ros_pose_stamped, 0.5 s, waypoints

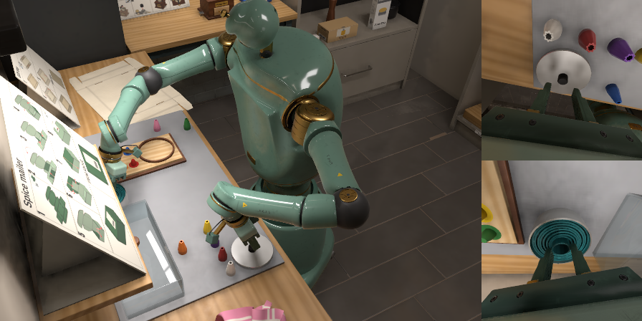R 653 -13 64, 32 11 -94, -34 94 0, 33. L 343 349 68, -35 0 -94, 0 -100 0, 40. Base. Camera 729 1056 1084, -33 -66 -67, -89 45 0
right_pose: {position: {x: 0.6531, y: -0.0128, z: 0.0645}, orientation: {x: -0.169, y: 0.970, z: 0.029, w: 0.170}}
right_gripper: {position: 0.0333}
left_pose: {position: {x: 0.3429, y: 0.3488, z: 0.0677}, orientation: {x: 0.984, y: -0.001, z: -0.177, w: 0.002}}
left_gripper: {position: 0.0405}
base: {forward: 0.0000, left: 0.0000, turn_left: 0.000}

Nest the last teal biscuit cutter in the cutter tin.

right_pose: {position: {x: 0.6528, y: -0.0134, z: 0.0589}, orientation: {x: -0.170, y: 0.970, z: 0.029, w: 0.169}}
right_gripper: {position: 0.0298}
left_pose: {position: {x: 0.3423, y: 0.3488, z: 0.0374}, orientation: {x: 0.984, y: -0.001, z: -0.177, w: 0.002}}
base: {forward: 0.0000, left: -0.0001, turn_left: 0.000}
